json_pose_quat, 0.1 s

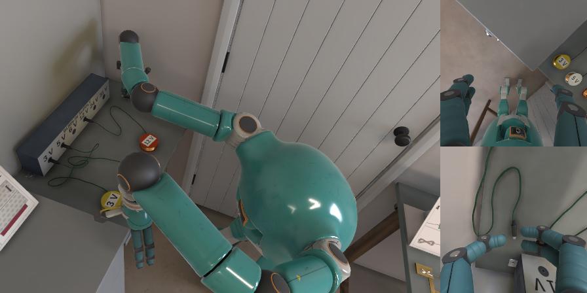R 356 -701 48, 0 0 -100, 38 92 0, 21, tips 0 -20 129, 12 18 131, -12 18 130. L 507 19 273, 0 0 -100, 0 -100 0, 126, tips 0 75 145, 12 -74 147, -12 -74 147. Base. Camera 599 339 986, -40 -53 -75, -90 38 21
{"right": {"position": [0.356, -0.701, 0.048], "rotation": [0.002, -0.196, -0.981, 0.002], "gripper": 0.021, "thumb": [0.000, -0.020, 0.129], "index": [0.012, 0.018, 0.131], "middle": [-0.012, 0.018, 0.130]}, "left": {"position": [0.507, 0.019, 0.273], "rotation": [0.000, 1.000, 0.001, 0.000], "gripper": 0.126, "thumb": [0.000, 0.075, 0.145], "index": [0.012, -0.074, 0.147], "middle": [-0.012, -0.074, 0.147]}, "base": [0.000, 0.000, 0.000]}

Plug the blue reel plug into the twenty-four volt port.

{"right": {"position": [0.356, -0.701, 0.025], "gripper": 0.017, "thumb": [0.000, -0.019, 0.129], "index": [0.012, 0.017, 0.131], "middle": [-0.012, 0.017, 0.130]}}
